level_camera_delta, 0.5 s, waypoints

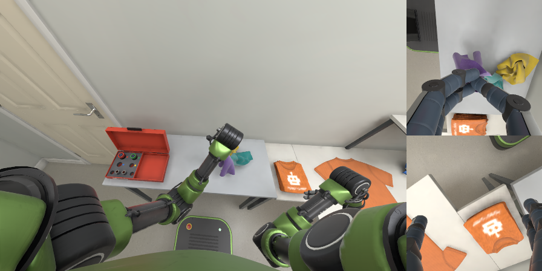R 555 688 114, 0 100 0, -87 0 50, 126, tips 0 -75 146, 12 74 147, -12 74 147. L 99 611 349, 0 100 0, 10 0 100, 0, tips 0 4 145, 12 -2 146, -12 -5 147. Base. Camera 881, 0 81 59, 100 0 0

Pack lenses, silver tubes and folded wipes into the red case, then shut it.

R500500500m500500500 L430507504500488501500t500475484i500518490m500522488 B500500500
